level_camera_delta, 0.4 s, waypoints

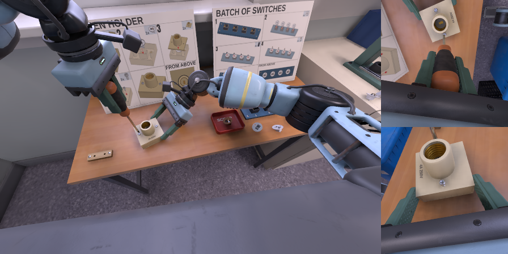R -114 398 258, -71 57 -42, -51 1 86, 86. L -178 235 222, 0 100 0, -6 0 -100, 29. Camera 424, 0 84 54, 100 0 0

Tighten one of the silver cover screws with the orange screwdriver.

R500500500500500500491 L502500498499395500472
